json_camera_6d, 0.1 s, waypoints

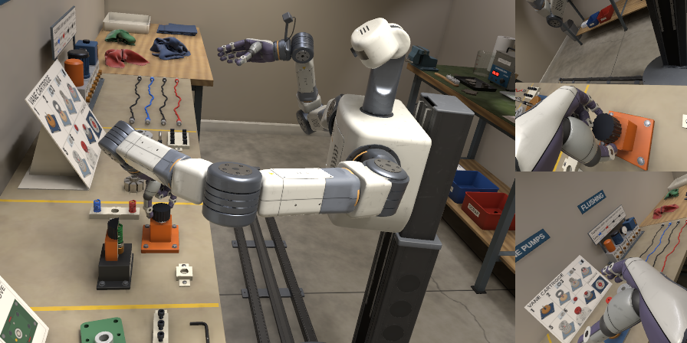R -83 -352 1519, -84 44 -32, -52 -47 71, 96, tips 15 -12 123, 21 106 124, 4 106 125, -13 107 122, -28 104 102. L -235 89 1203, -11 89 43, -61 28 -74, 33, tips 15 -14 124, 15 -80 126, 6 -44 74, -10 -41 65, -22 -39 59. Base. Camera 724, 11 -89 -44
{"right": {"position": [-0.083, -0.352, 1.519], "rotation": [-0.166, -0.763, -0.625, -0.523, -0.470, 0.711], "gripper": 0.096, "thumb": [0.015, -0.012, 0.123], "index": [0.021, 0.106, 0.124], "middle": [0.004, 0.106, 0.125], "ring": [-0.013, 0.107, 0.122], "little": [-0.028, 0.104, 0.102]}, "left": {"position": [-0.235, 0.089, 1.203], "rotation": [0.786, 0.348, -0.511, -0.608, 0.282, -0.742], "gripper": 0.033, "thumb": [0.015, -0.014, 0.124], "index": [0.015, -0.080, 0.126], "middle": [0.006, -0.044, 0.074], "ring": [-0.010, -0.041, 0.065], "little": [-0.022, -0.039, 0.059]}, "base": [0.000, 0.000, 0.000]}

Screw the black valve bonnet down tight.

{"right": {"position": [-0.083, -0.352, 1.519], "rotation": [-0.166, -0.763, -0.625, -0.522, -0.470, 0.712], "gripper": 0.096, "thumb": [0.015, -0.012, 0.123], "index": [0.021, 0.106, 0.124], "middle": [0.004, 0.106, 0.125], "ring": [-0.013, 0.107, 0.122], "little": [-0.028, 0.104, 0.102]}, "left": {"position": [-0.234, 0.088, 1.203], "rotation": [0.994, 0.093, 0.062, 0.015, 0.443, -0.897], "gripper": 0.033, "thumb": [0.015, -0.014, 0.124], "index": [0.015, -0.081, 0.126], "middle": [0.007, -0.043, 0.073], "ring": [-0.010, -0.041, 0.065], "little": [-0.022, -0.039, 0.058]}, "base": [0.000, 0.000, 0.000]}
